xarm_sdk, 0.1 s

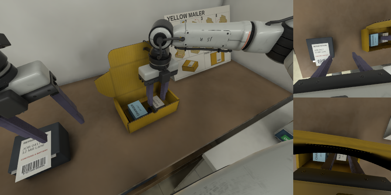R 462 -209 40, 0 0 -100, 12 -99 0, 49. L 388 102 142, 2 -14 -99, 12 -98 14, 84. Base. Camera 144 -31 439, 63 -27 -73, -39 -92 0
right.set_servo_cartesian([461.9, -209.1, 40.0, 179.9, 0.2, 6.7])
right.set_gripper_position(328)
left.set_servo_cartesian([388.2, 102.4, 141.7, 172.1, -0.1, 7.0])
left.set_gripper_position(560)
base.move(0.0, 0.0, 0.0)

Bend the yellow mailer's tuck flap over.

right.set_servo_cartesian([460.6, -209.6, 76.0, 179.8, 0.3, 6.7])
left.set_servo_cartesian([393.1, 88.7, 160.6, 171.0, 0.0, 7.0])
left.set_gripper_position(295)
base.move(-0.1, 0.0, 0.0)
